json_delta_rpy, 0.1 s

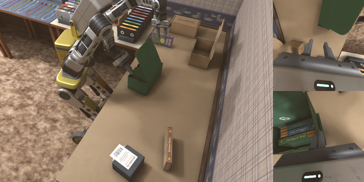R 344 -53 146, 72 -26 -64, -36 -93 -3, 2. L 493 160 291, 18 -7 -98, -93 32 -19, 36. Base. Camera 512 -953 1009, -9 65 -75, 98 19 4

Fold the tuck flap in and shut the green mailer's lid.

{"right": {"grip": 0.00}, "left": {"position": {"x": 7.9, "y": -15.6, "z": 5.8}, "rotation": {"roll": 1.1, "pitch": 2.4, "yaw": -0.1}, "grip": 0.58}}
